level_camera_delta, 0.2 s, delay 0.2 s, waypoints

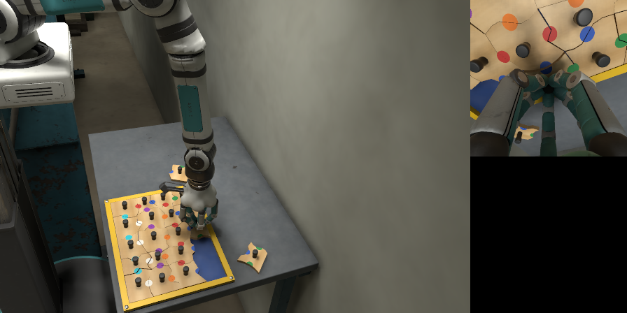R -35 868 790, 0 100 0, 85 0 52, 10, tips 0 -13 145, 12 -4 145, 7 10 145, -8 10 146, -13 -4 145. Base. Camera 1751, 5 62 79, 100 -9 0

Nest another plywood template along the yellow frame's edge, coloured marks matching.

R500507500500499500490t500502498i496501498m498497498r502497498l503501498 B500500500
